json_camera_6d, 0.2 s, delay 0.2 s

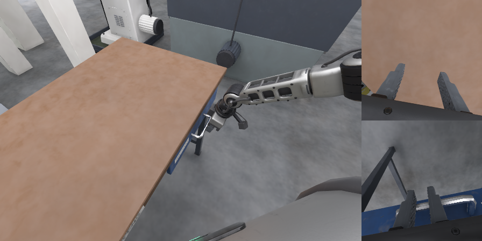R 125 27 707, -23 50 83, -47 69 -55, 20. L -387 88 311, 0 61 79, -33 -75 58, 56. Base. Head -19 52. Camera 1331, 0 -61 -79
{"right": {"position": [0.125, 0.027, 0.707], "rotation": [0.851, 0.519, -0.079, -0.473, 0.692, -0.545], "gripper": 0.020}, "left": {"position": [-0.387, 0.088, 0.311], "rotation": [-0.945, 0.257, -0.201, -0.326, -0.748, 0.579], "gripper": 0.056}, "base": [0.000, 0.000, 0.000], "head": [-0.330, 0.909]}

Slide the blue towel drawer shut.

{"right": {"position": [0.120, 0.024, 0.708], "rotation": [0.851, 0.518, -0.081, -0.474, 0.693, -0.543], "gripper": 0.020}, "left": {"position": [-0.387, 0.088, 0.310], "rotation": [-0.945, 0.257, -0.201, -0.326, -0.748, 0.578], "gripper": 0.056}, "base": [0.000, 0.000, -0.001], "head": [-0.329, 0.908]}
